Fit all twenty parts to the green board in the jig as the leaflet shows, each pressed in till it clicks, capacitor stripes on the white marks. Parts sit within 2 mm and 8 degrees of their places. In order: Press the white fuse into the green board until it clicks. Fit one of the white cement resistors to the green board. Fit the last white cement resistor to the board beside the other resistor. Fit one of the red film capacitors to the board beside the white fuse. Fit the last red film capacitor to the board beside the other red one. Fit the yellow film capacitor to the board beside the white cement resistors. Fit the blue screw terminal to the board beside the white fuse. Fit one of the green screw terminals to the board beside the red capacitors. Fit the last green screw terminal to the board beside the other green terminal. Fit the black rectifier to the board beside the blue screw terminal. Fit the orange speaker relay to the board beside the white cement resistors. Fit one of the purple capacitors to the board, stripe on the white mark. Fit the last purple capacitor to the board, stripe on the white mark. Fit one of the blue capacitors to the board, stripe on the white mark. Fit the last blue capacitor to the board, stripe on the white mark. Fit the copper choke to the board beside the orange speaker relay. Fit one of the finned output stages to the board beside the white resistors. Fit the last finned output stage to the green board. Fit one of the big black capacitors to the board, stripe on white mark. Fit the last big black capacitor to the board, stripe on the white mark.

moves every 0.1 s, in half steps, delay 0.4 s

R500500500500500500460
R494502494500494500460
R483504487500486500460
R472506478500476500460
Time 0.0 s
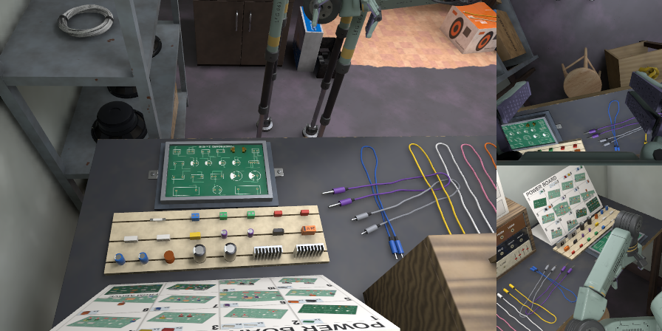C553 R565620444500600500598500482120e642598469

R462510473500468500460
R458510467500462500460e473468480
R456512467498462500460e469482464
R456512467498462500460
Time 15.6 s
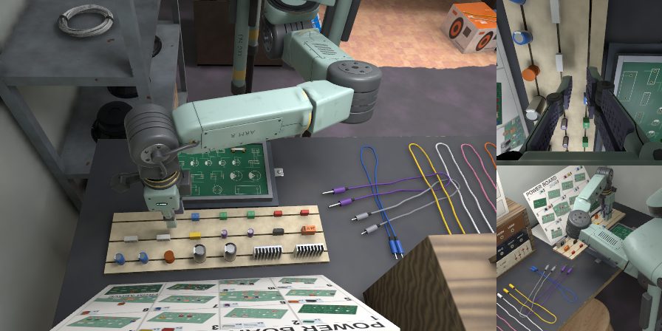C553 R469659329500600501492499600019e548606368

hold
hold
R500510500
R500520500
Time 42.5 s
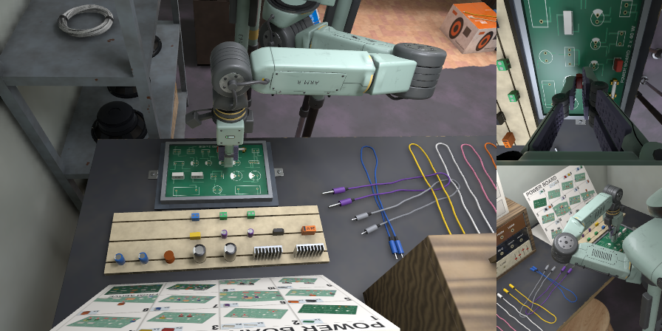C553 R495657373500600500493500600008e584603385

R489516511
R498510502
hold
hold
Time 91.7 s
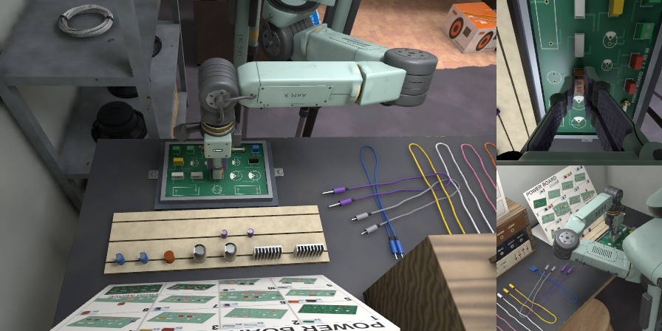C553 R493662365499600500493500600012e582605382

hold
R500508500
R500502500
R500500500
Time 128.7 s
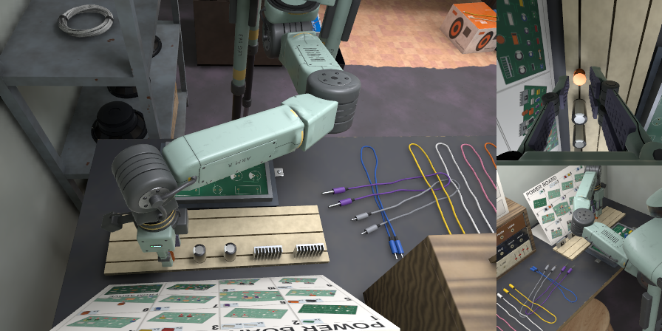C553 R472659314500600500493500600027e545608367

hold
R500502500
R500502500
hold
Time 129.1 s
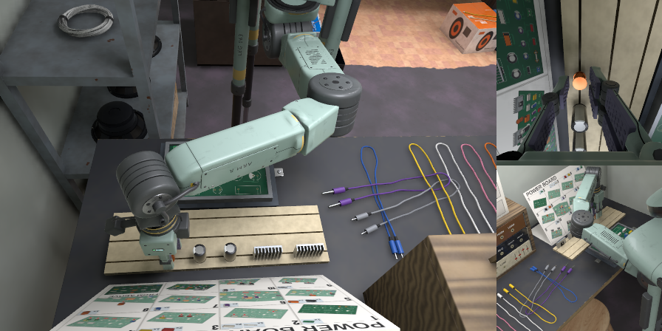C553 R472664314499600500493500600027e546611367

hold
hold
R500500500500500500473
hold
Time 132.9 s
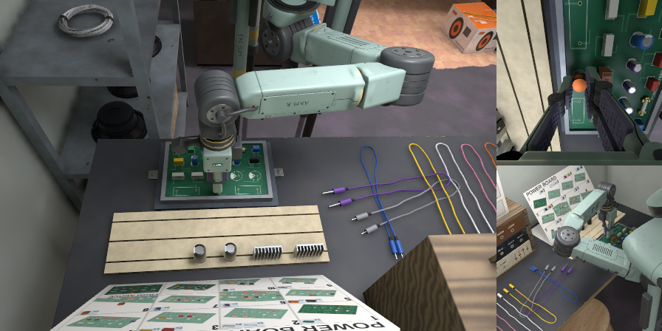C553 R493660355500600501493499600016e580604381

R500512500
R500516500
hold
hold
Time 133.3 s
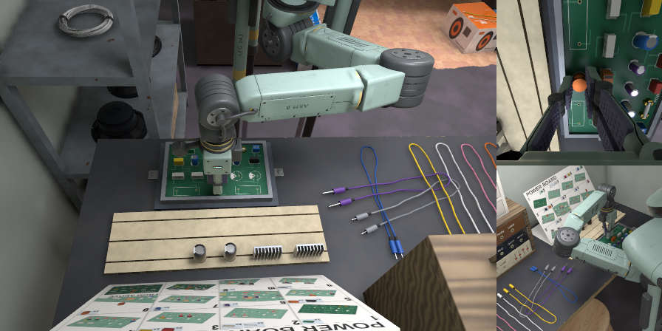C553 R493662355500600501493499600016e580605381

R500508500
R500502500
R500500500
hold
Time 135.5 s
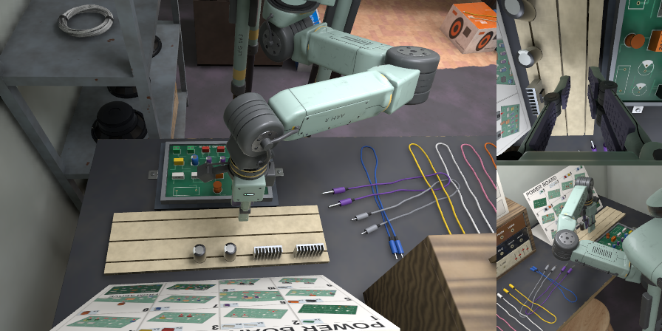C553 R510654331500600501492499600024e583605383

R509510485
R502510496
hold
hold
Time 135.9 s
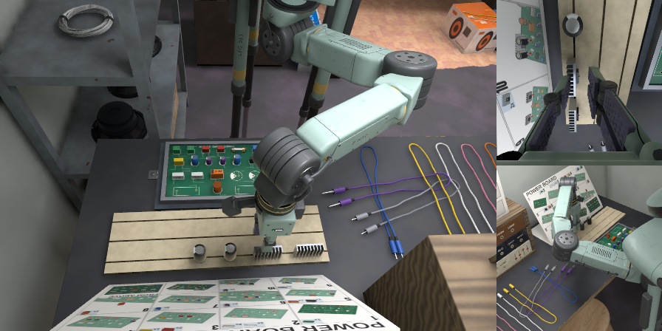C553 R520654318500600501492499600024e582607382

hold
R500512500
R498524500
R498524500
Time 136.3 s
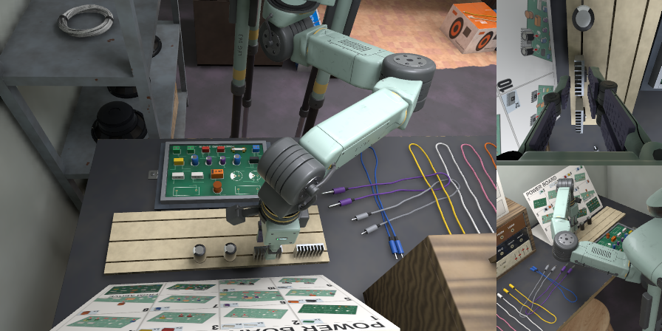C553 R520656317500600500493500600024e583608381

R498514500
hold
hold
hold
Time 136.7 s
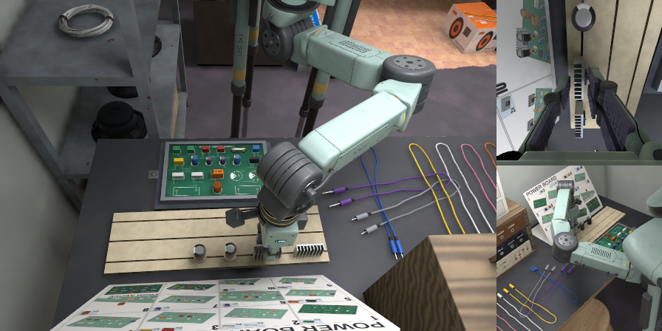C553 R520659317500600500492500600024e583609381

R500500500500500500476
hold
hold
hold
hold
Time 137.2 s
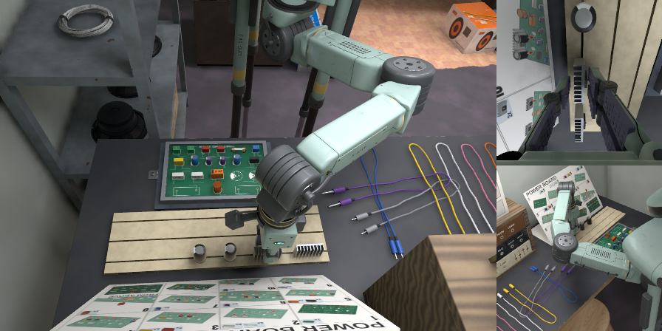C553 R520660317500600500492500600024e583610381

hold
hold
hold
hold
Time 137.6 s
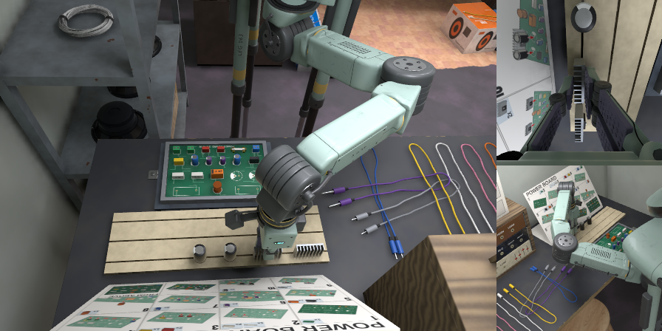C553 R520660317500600500492500600014e583610381

hold
R500492500
R500476500
R492454507
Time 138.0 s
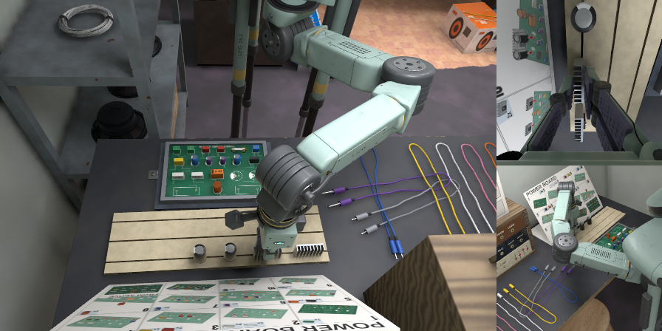C553 R520660317500600500492500600013e583610381

R479434518
R458436535
R437454551
R424476560
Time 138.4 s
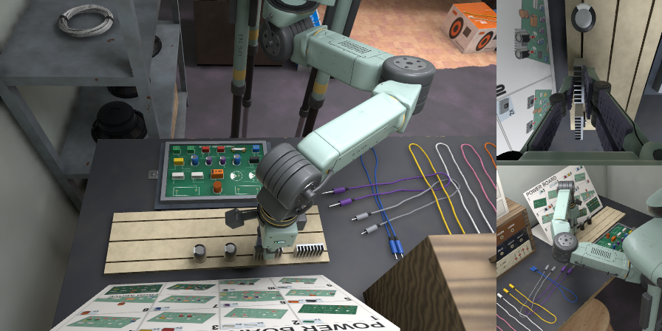C553 R520657317500600500492500600013e582607381

R418488564
R421496566
R419500568502502502500
R417502566
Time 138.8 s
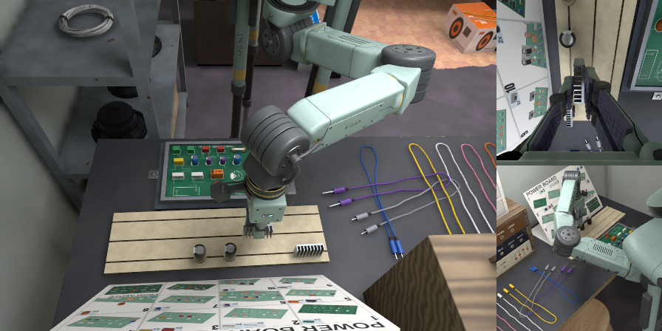C553 R510646326500600499492501600013e578601381

R417506566
R424516562500500500500
R436528553
R453538537
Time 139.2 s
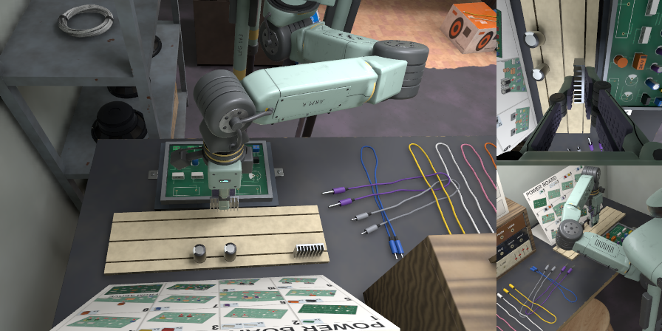C553 R493645339500600500493500600013e572598379

R474542522
R489536509
R496524502
R500512500
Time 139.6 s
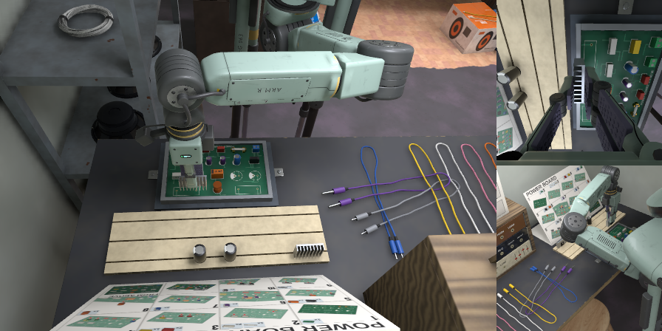C553 R478649351501600500493500600013e564598376

hold
hold
hold
R500500500
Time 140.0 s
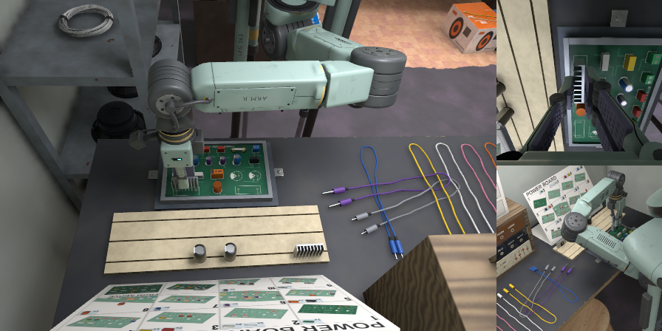C553 R475656353500600500493500600013e563600374

R500502500
R500504500
R500506500
R500508500
R500510500
R500512500
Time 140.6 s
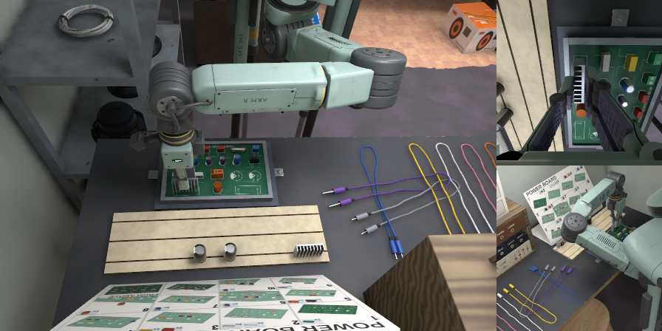C553 R476656353500600500493500600013e563600374

R500512500
R500512500
R500516500
hold
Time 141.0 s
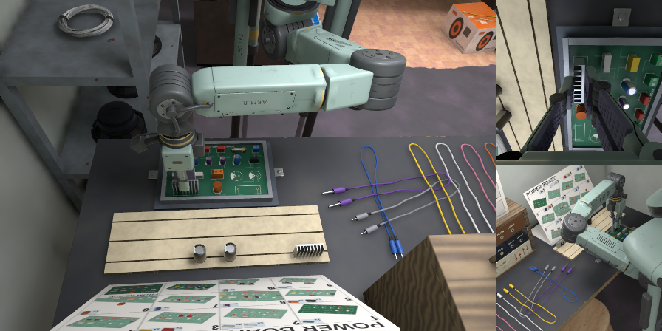C553 R476658353500600500493500600013e563601374

hold
R500508500
R500500500
hold
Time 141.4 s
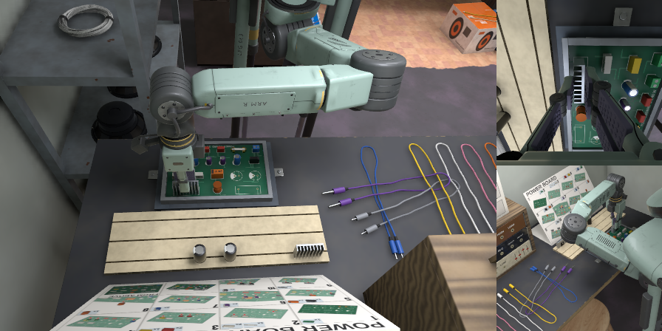C553 R476659353500600500493500600013e563601374

hold
R500500500500500500511
hold
hold
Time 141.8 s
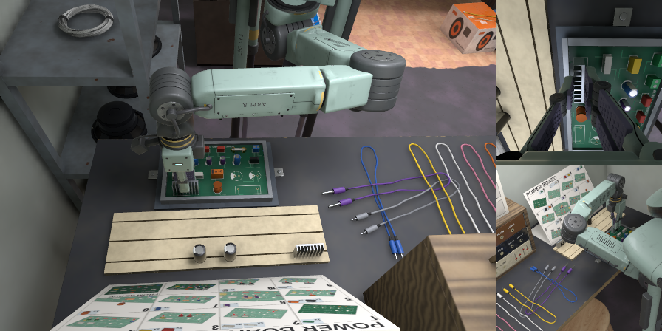C553 R476659353500600500493500600013e563601374

hold
R500496500
R500480500
R508464495
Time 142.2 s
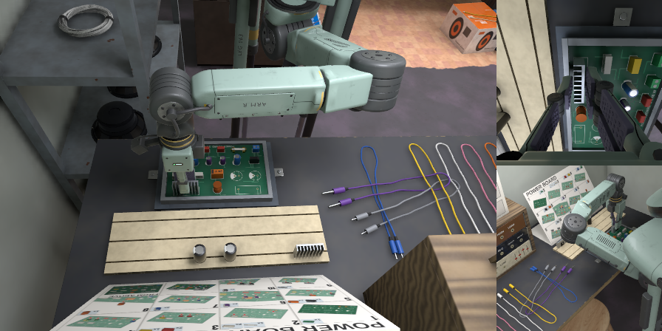C553 R476659353500600500493500600024e563601374

R539462479
R574470463
R597484451
R602494447
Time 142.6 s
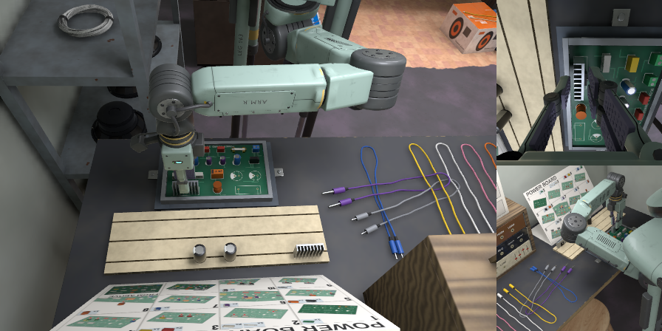C553 R476655353500600500493500600024e564600375

R602500447
R602500447
R604500444
R600500447500498500500
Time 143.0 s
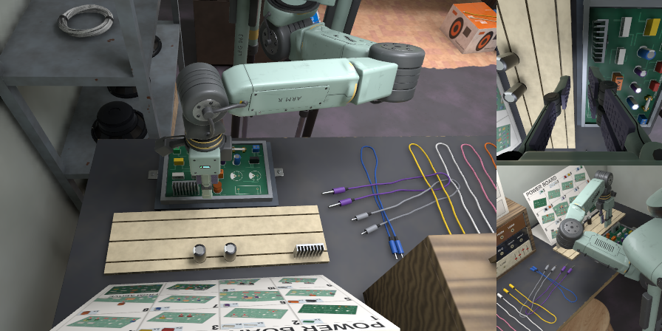C553 R494651344500600500493500600024e576600380

R602502447
R604502446
R597502449
R585506454
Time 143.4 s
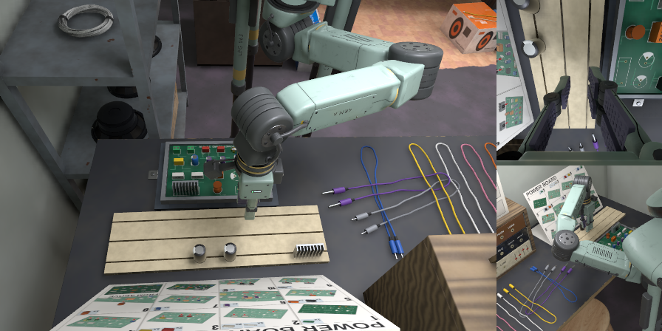C553 R515651333499600500493500600024e587604386

R564516467
R543526479
R519522489
R506516496
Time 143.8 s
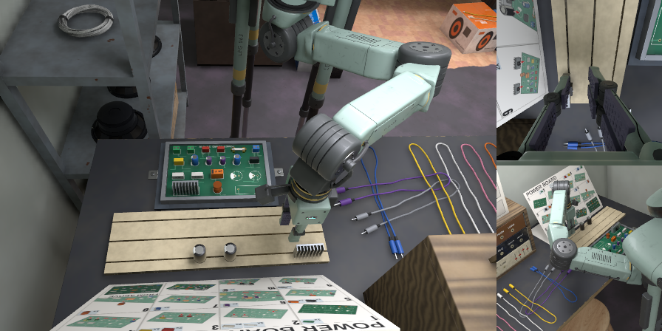C553 R533651323499600500492499600024e592606389

hold
hold
hold
R500512500
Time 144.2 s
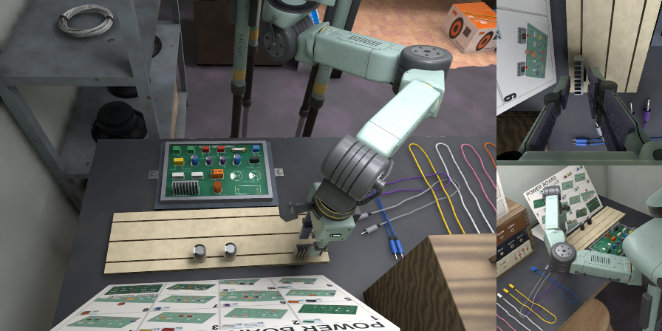C553 R541655319499600500492500600024e594609391

R502524500
R502524500
R500514500
hold
hold
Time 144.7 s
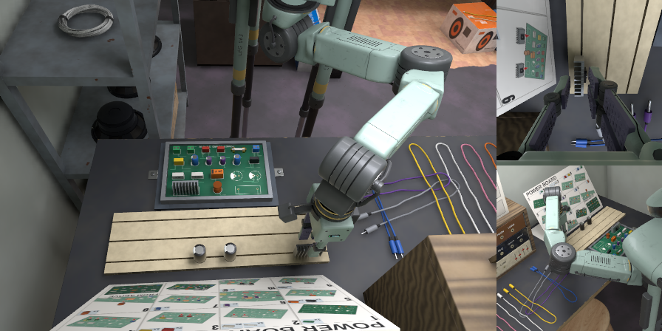C553 R541657319500600500492500600024e595610391

hold
R500500500500500500476
hold
hold
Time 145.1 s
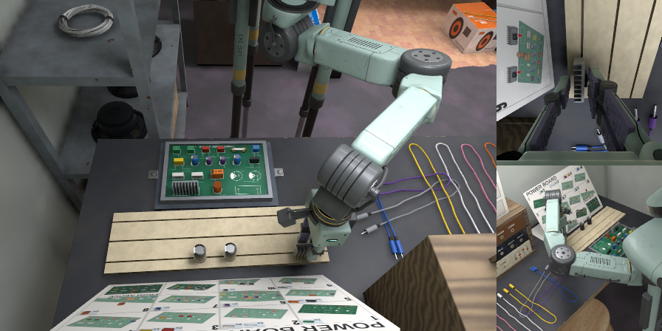C553 R541660319500600500492500600024e595611391

hold
hold
hold
hold
hold
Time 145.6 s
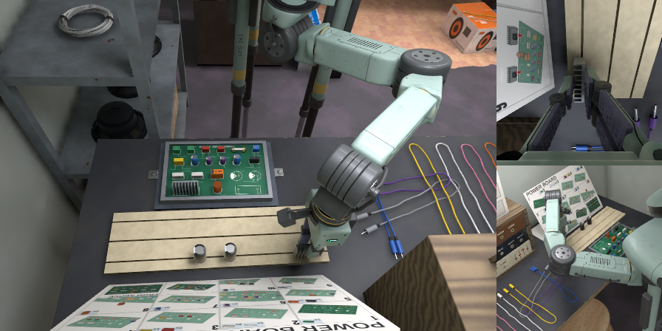C553 R541660319500600500492500600014e595611391

hold
hold
R500490500
R500474502
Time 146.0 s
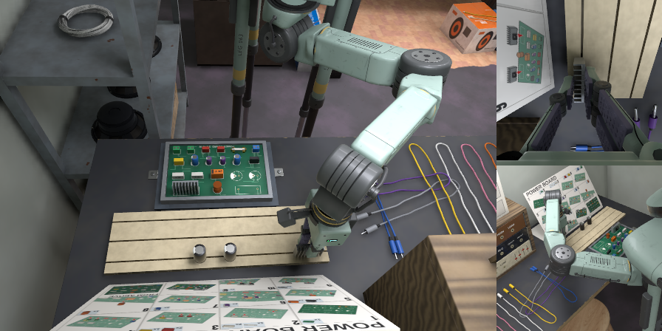C553 R541660319500600500492500600013e595611391

R485464519
R461464547
R441474570
R432486581
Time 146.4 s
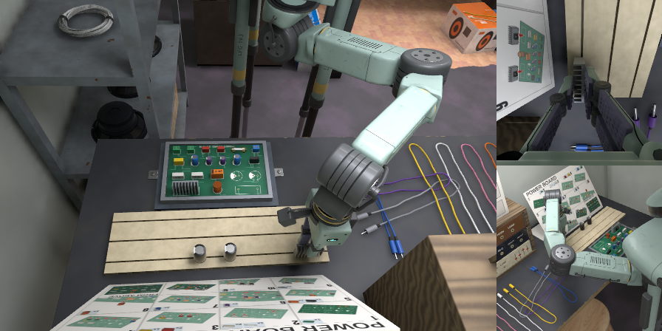C553 R541658319500600500492500600013e595610391

R428496585502502500500
R426500588
R430502583
R435502575
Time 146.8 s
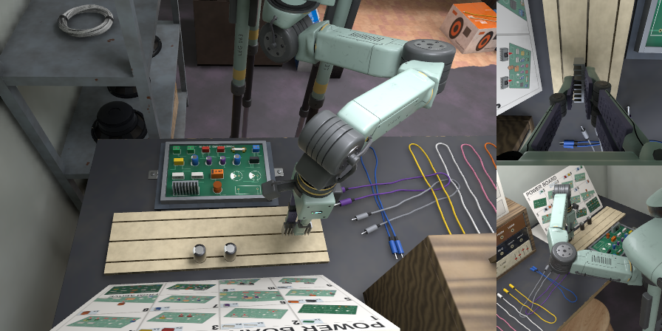C553 R531652332500600499492501600013e596606393

R444506564
R461512547
R476516530
R489514513
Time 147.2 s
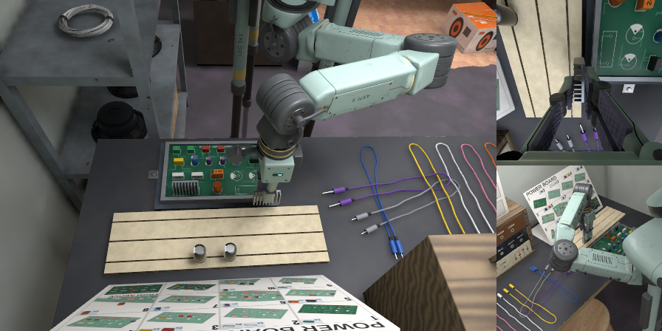C553 R516652349501600500493500600013e594603393

R496510502
hold
hold
hold
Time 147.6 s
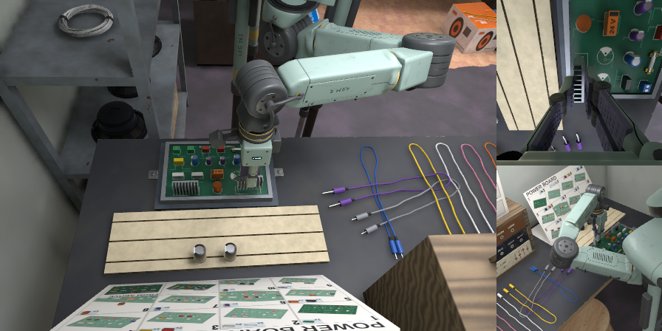C553 R511655356500600500493500600013e593602392

R502500500
R502502500500500502500
R502504500
R500506500
R500510500
R500512500
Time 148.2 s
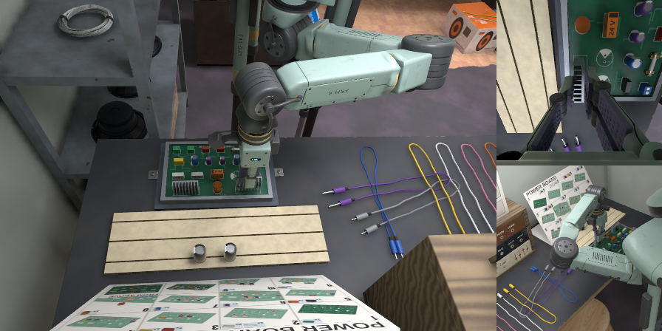C553 R511656356500600500493500600013e593603392

R500512500
R500510500
R500512500
R500516500
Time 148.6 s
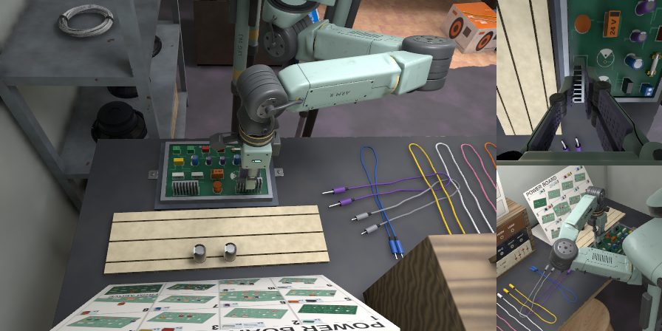C553 R511658356499600500493499600013e594604392

hold
hold
R500508500
R500502500
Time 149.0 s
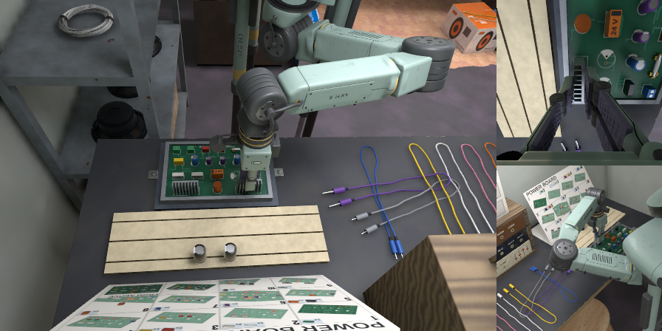C553 R511658356499600500493500600013e594604392

R500500500
hold
hold
hold
hold
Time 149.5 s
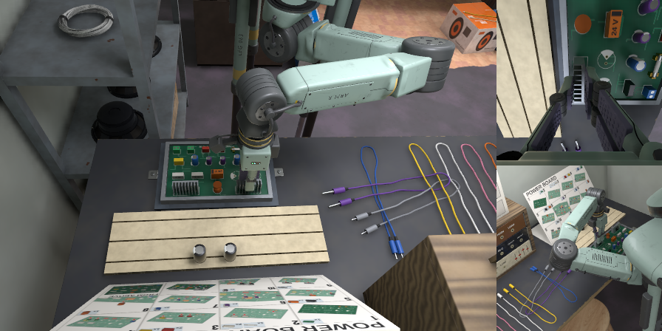C553 R511659356499600500493500600013e594604392

R502500500
hold
hold
R502502500500500500520
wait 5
R500492500
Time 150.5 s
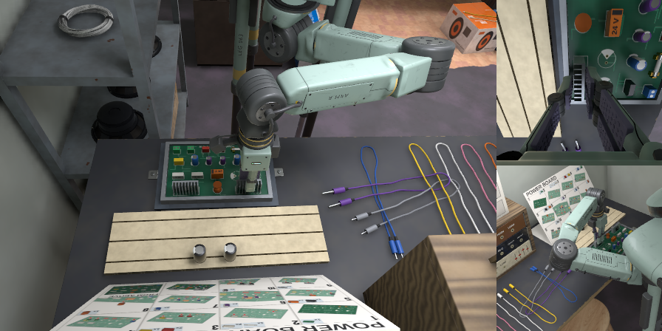C553 R511659356500600500493500600023e594604392

R500480500
R495472484
R489474457
R483482431
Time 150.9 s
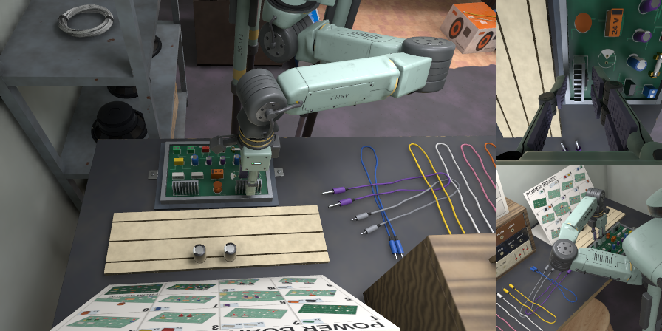C553 R511658356499600500493500600033e594604392

R480492413
R477498407
R475502404498498498500
R478502411
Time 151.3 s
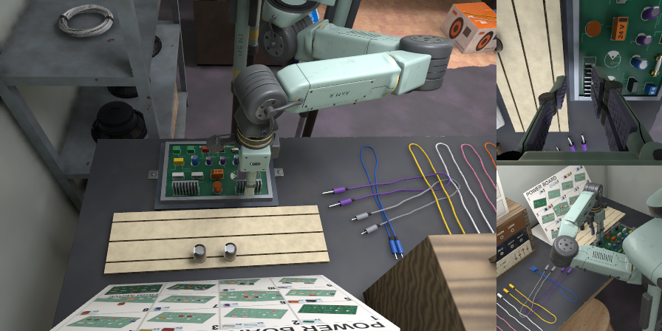C553 R509653347499600501493499600033e589602389

R480500417
R483502433
R486506449
R492510467
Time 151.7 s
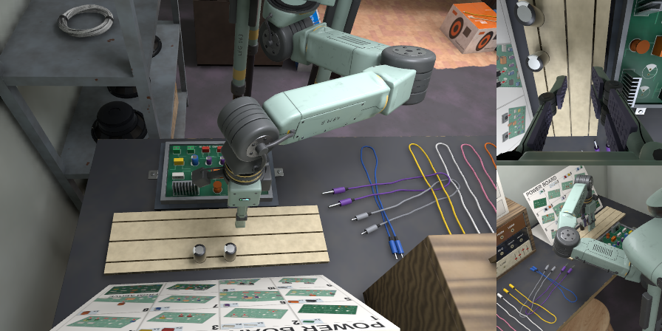C553 R504653328500600501493499600033e577604380

R497510486
R500508498
hold
R500502500
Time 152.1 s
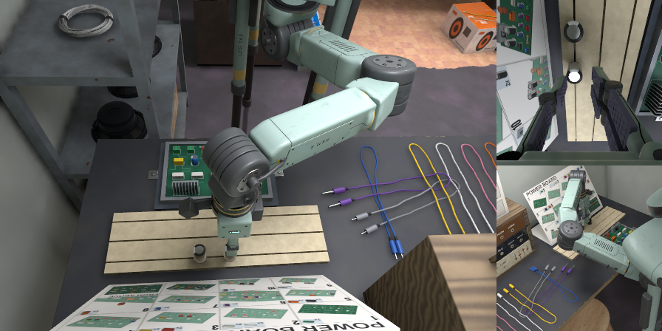C553 R501654317500600501492499600033e569605375

hold
hold
R500514500
R500528500498500498500
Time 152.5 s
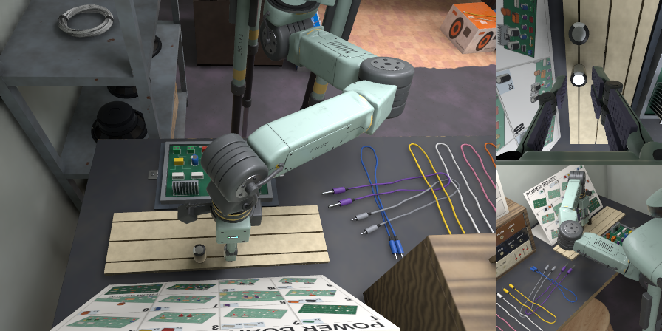C553 R501655317500600500492500600033e570606375

R500526500
R500516500
hold
hold
hold
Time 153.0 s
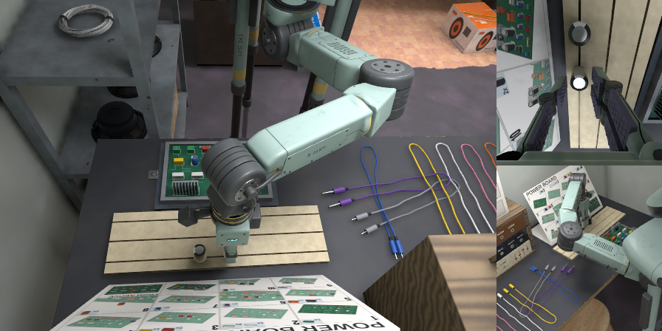C553 R501659317501600499492501600033e570607375

R500500500500500500467
hold
hold
hold
hold
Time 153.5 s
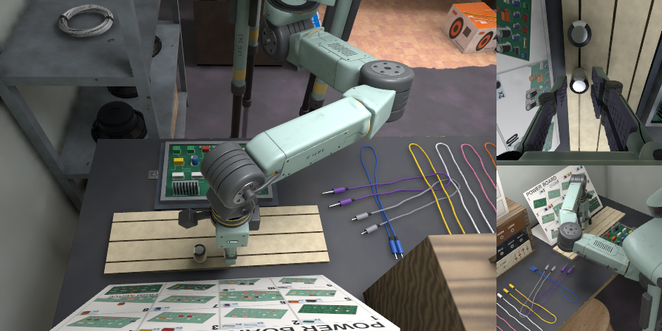C553 R501660317501600499492501600033e570608375

hold
hold
hold
hold
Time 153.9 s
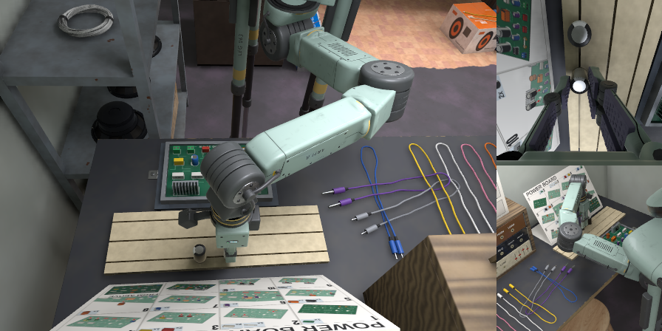C553 R501660317501600499492501600023e570608375

hold
R500498500
R500482502
R503462508
